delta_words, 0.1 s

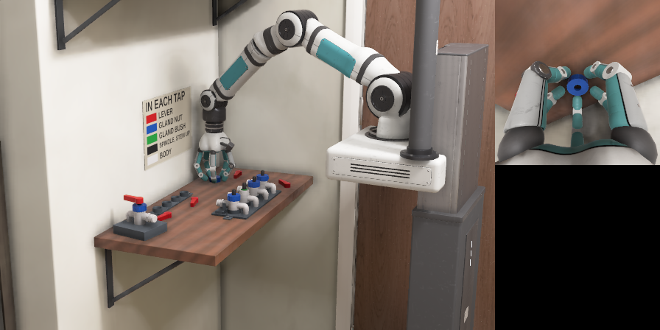R -105 649 2341, 0 100 0, -93 0 37, 47, tips 0 -31 147, 30 -10 146, 18 25 146, -19 25 146, -30 -9 147. Base. Camera 666, 0 25 97, 100 0 0

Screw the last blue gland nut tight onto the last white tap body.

R down 1 close 8t500506499i496502500m498497500r503497500l506501499 B500500500
